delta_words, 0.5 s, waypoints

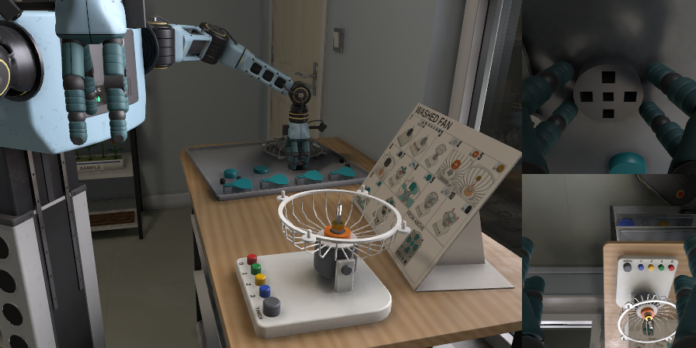R -173 112 487, 0 100 0, -25 0 97, 112, tips 19 -66 131, 19 66 131, -19 66 131, -19 -66 131. L 120 459 1365, 0 100 0, 16 0 -99, 54, tips 19 35 131, 19 -35 131, -19 -35 131, -19 35 131. Base. Camera 483, 0 34 94, 100 -1 0

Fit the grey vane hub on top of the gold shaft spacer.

R left 1 near 1 tipaway 0i500500500 L right 0 tipaway 0 close 11t500495500i500505500m500505500r500495500 B500500500
